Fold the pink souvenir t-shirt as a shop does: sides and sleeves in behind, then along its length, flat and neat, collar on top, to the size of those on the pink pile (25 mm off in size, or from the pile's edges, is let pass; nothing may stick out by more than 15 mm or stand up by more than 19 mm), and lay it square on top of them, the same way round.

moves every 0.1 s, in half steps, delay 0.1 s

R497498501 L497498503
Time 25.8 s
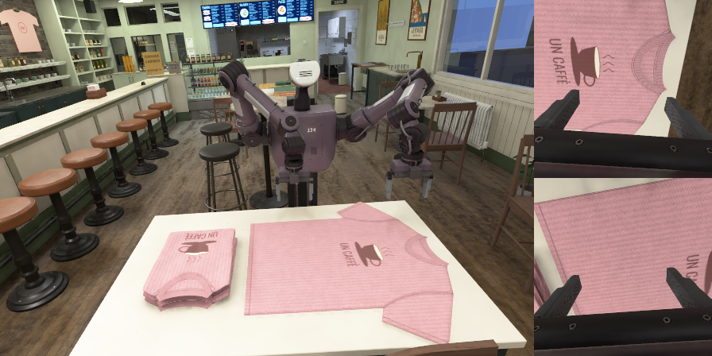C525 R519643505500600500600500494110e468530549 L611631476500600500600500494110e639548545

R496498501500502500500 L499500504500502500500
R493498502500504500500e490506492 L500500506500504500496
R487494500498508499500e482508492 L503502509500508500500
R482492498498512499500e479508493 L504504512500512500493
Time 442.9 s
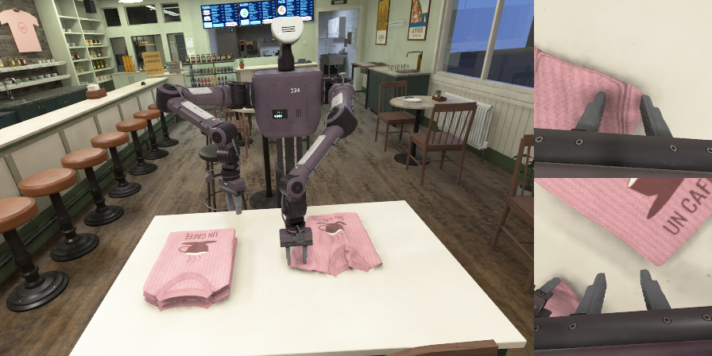C525 R462646493501599486435511575043e407545541 L516686463500600492400500499044e561571510

hold
R502500501 L503506503
L503504503
hold
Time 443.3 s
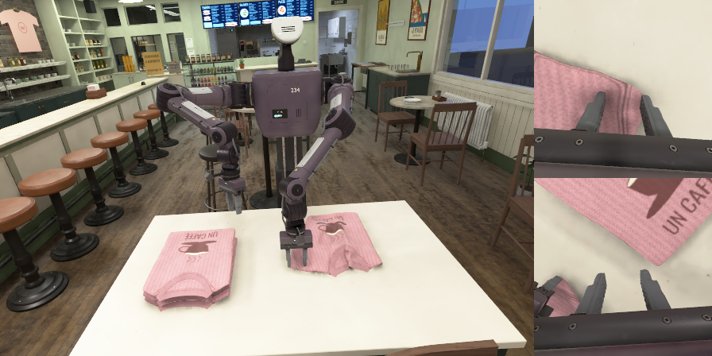C525 R462646493500599486435511575043e407545541 L516687463500600491400500500044e560573510

hold
L503502503
hold
L503502503500500500491
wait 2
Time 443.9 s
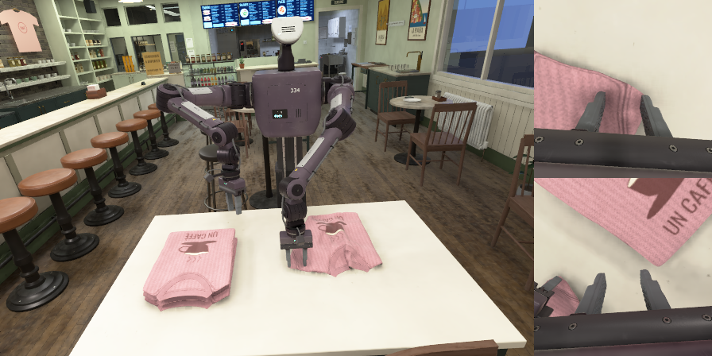C525 R462646493500599486435511575043e407545541 L516687463500600491400500500044e560573510

hold
hold
hold
L503504503500500500492
hold
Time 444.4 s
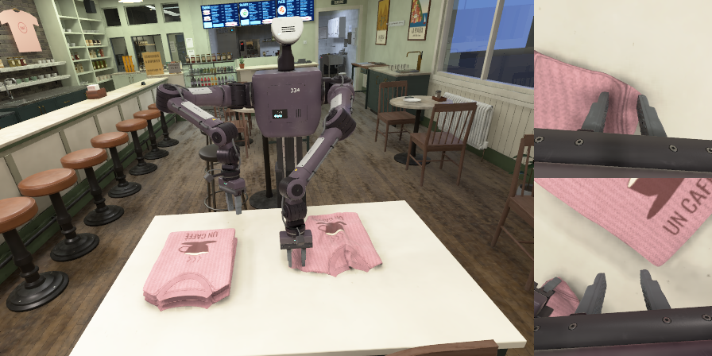C525 R462646493501599486435511575043e407545541 L516687463500600491400500500036e560573510

L503502505
hold
L503504503500500500492
hold
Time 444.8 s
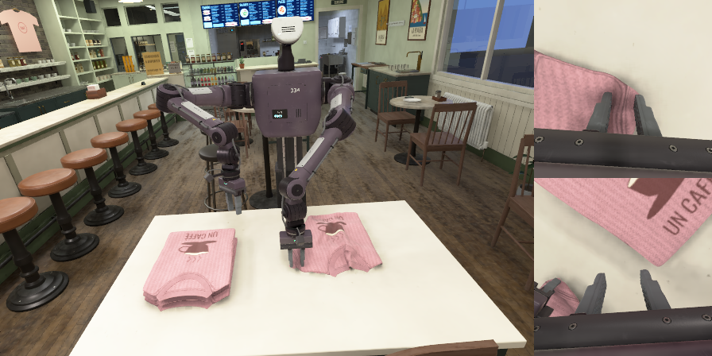C525 R462646493500599486435511575043e407545541 L516687463500600491400500500022e560573510

L503504505
hold
L503504505500500500493
hold
hold
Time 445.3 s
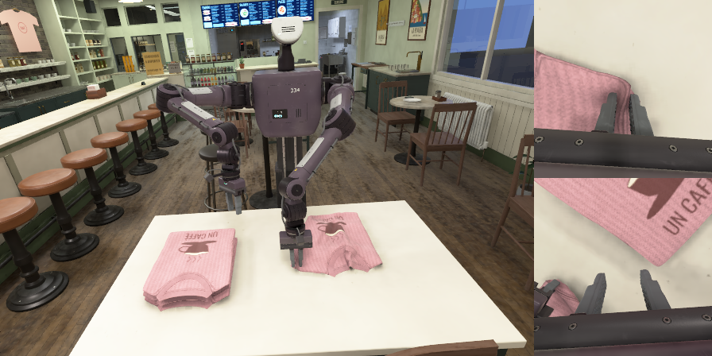C525 R462646493500599486435511575043e407545541 L516687463500600491400500499015e560573510

hold
L503504505500500500492
L503504505500500500492
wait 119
L503502505
hold
L503500503e501516503
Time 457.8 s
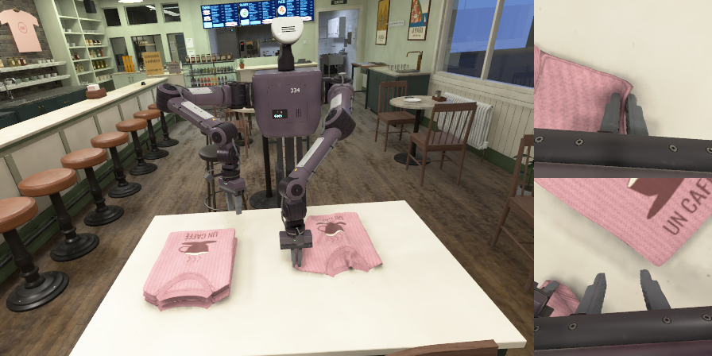C525 R462646493500599486435511575043e407545541 L516687463501600491400501499008e560573510

hold
hold
hold
hold
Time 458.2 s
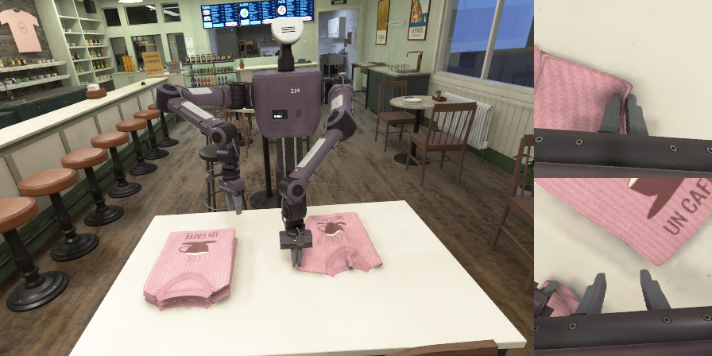C525 R462646493501599486435511575043e407545541 L516687463500600491400500500007e561574510

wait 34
L503500503500500500506
hold
hold
hold
hold
hold
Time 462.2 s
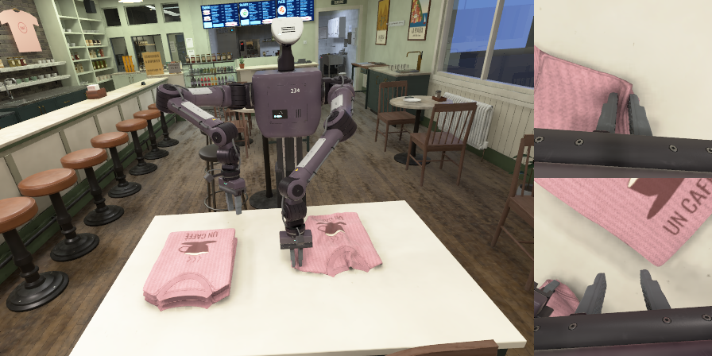C525 R462646493500599486435511575043e407545541 L516687463500600491400500500014e561574510

L503500505499500502493
L503500505499500502493
L503500503500500500493
L503500503500500500495
hold
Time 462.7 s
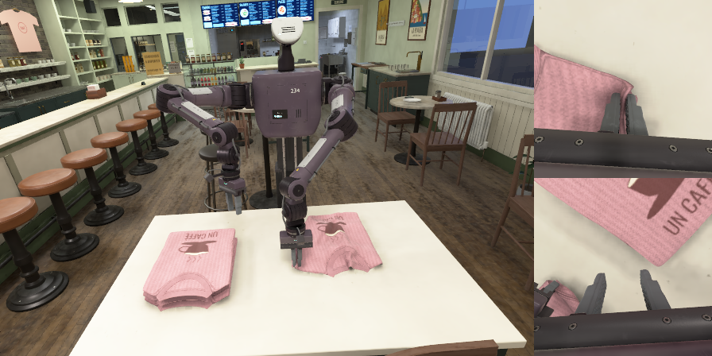C525 R462646493500599486435511575043e407545541 L516687463500600491400500500007e562574510

hold
hold
hold
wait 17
R504500499 L503492503
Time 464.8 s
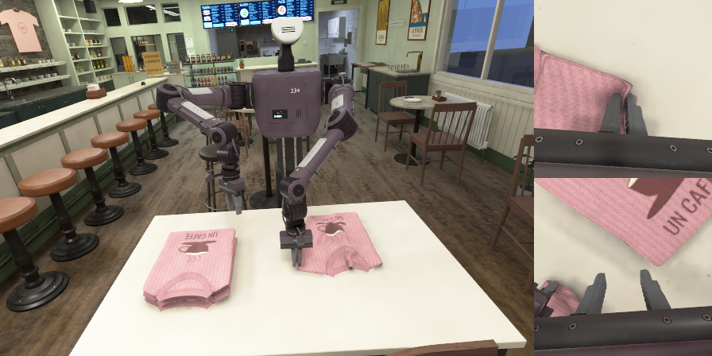C525 R462646493501599486435511575043e407545541 L516687463500600491400500500006e562574510

R507500498499496502500 L503482505500498500500
R514500496499492502500 L503470503500496500500
R516500495499490502500 L504458506500496500500
R521502492499488502500 L508446509500496500500
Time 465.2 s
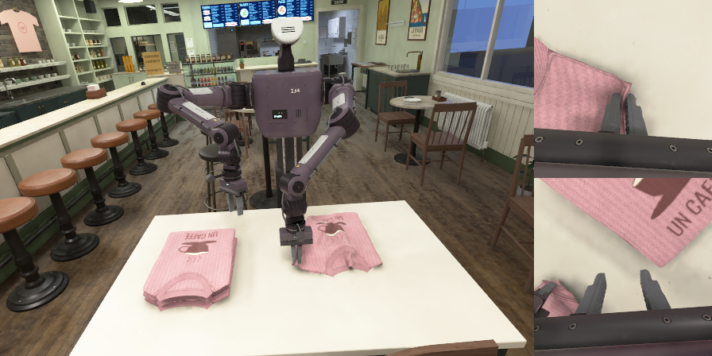C525 R463646492500599486432510573043e408545540 L516682463500600491400500498006e564571509

R527504490501486503500 L511436510500494500500
R530504487501482503500 L517432512500492500500
R532504485501480503500 L523430514499488502500
R532506485499480502500e535496470 L532432517499482504500
